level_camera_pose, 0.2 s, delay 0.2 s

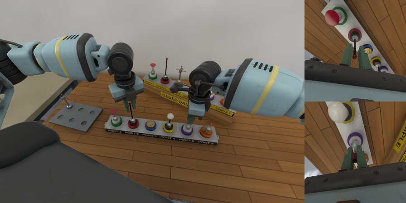R 155 410 304, 1 100 -1, 24 1 97, 10. L -88 373 339, 0 100 0, 86 0 51, 17. Base. Head 24 45. Camera 519, 0 71 71, 100 0 0
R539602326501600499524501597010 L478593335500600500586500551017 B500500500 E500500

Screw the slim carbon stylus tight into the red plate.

R539604326501600499537500593030 L478593335501600499599499487000
